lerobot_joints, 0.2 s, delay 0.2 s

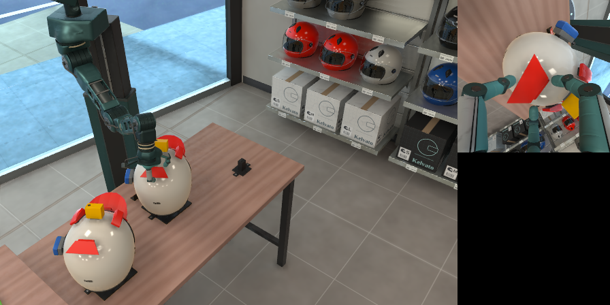R joints -52 60 62 -11 -110 -142, 394 430 299, -41 -6 -91, -90 -14 41, 70, tips 0 -43 152, 37 22 152, -38 22 152. Torso joints 690. Base. Camera 1603 1021 1424, -76 -19 -62, -23 97 -1
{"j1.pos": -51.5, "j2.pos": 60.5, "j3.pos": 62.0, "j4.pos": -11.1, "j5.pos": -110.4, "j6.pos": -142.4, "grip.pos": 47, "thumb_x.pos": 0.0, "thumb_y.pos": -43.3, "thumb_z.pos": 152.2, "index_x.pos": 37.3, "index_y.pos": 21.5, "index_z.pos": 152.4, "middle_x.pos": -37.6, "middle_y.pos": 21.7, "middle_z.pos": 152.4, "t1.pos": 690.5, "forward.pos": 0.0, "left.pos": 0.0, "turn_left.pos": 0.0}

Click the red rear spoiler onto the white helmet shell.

{"j1.pos": -51.1, "j2.pos": 61.7, "j3.pos": 60.3, "j4.pos": -10.9, "j5.pos": -109.8, "j6.pos": -142.6, "grip.pos": 23, "thumb_x.pos": 0.0, "thumb_y.pos": -24.3, "thumb_z.pos": 152.2, "index_x.pos": 21.0, "index_y.pos": 11.9, "index_z.pos": 152.5, "middle_x.pos": -21.3, "middle_y.pos": 12.1, "middle_z.pos": 152.4, "t1.pos": 690.5, "forward.pos": 0.0, "left.pos": 0.0, "turn_left.pos": 0.0}
